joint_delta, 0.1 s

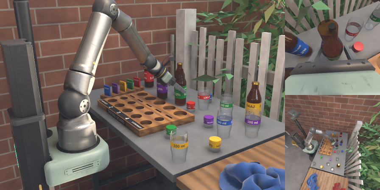R joints -26 27 -4 113 -85 31 120, 622 121 85, 69 -29 -67, -38 -92 0, 76. Torso joints 413. Base. Camera -235 -1000 522, 47 83 -32, 86 -50 -3

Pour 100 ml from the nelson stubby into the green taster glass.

R500499500500502500497472
